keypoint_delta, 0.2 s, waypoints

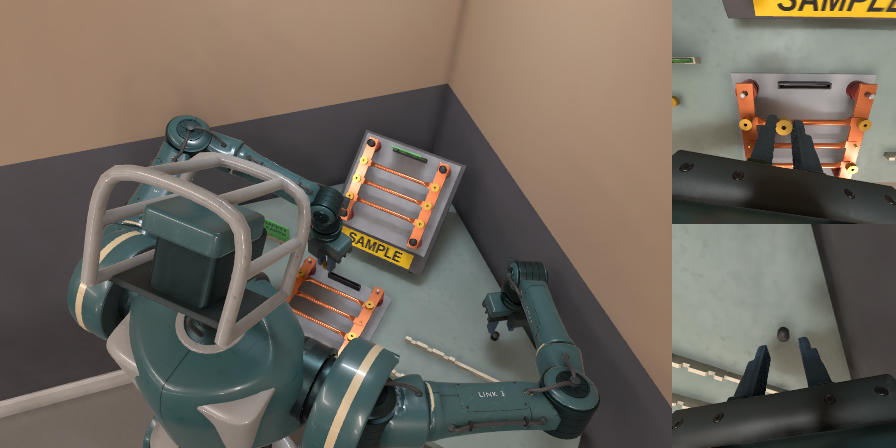R 394 1118 602, 0 100 1, 99 0 14, 36. L -3 1065 734, 1 100 1, 76 0 -65, 19. Base. Camera 1178, 1 78 62, 100 -2 0

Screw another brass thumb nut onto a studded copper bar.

R500501500 L553502417487500513514500485 B500500500
